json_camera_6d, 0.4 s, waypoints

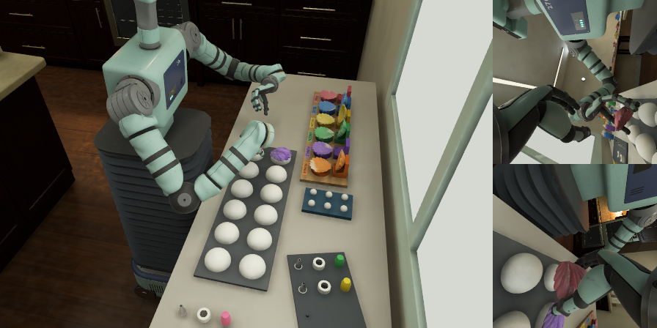R 27 -59 1339, 33 43 84, -61 -58 54, 72, tips 13 -3 105, 18 82 106, 3 81 105. L 53 -188 1337, 9 95 -31, 61 20 77, 34, tips 12 -16 105, 17 -63 105, 4 -63 105. Base. Camera 1811, -1 -75 -66
{"right": {"position": [0.027, -0.059, 1.339], "rotation": [-0.718, 0.692, -0.077, -0.614, -0.577, 0.539], "gripper": 0.072, "thumb": [0.013, -0.003, 0.105], "index": [0.018, 0.082, 0.106], "middle": [0.003, 0.081, 0.105]}, "left": {"position": [0.053, -0.188, 1.337], "rotation": [-0.790, 0.259, 0.556, 0.607, 0.198, 0.770], "gripper": 0.034, "thumb": [0.012, -0.016, 0.105], "index": [0.017, -0.063, 0.105], "middle": [0.004, -0.063, 0.105]}, "base": [0.000, 0.000, 0.000]}

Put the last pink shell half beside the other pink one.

{"right": {"position": [0.045, -0.085, 1.335], "rotation": [-0.302, 0.951, 0.070, -0.831, -0.298, 0.470], "gripper": 0.057, "thumb": [0.013, 0.003, 0.106], "index": [0.018, 0.078, 0.106], "middle": [0.003, 0.079, 0.105]}, "left": {"position": [0.053, -0.188, 1.336], "rotation": [-0.790, 0.259, 0.556, 0.607, 0.198, 0.770], "gripper": 0.034, "thumb": [0.012, -0.016, 0.104], "index": [0.017, -0.063, 0.106], "middle": [0.004, -0.063, 0.105]}, "base": [0.000, 0.000, 0.000]}
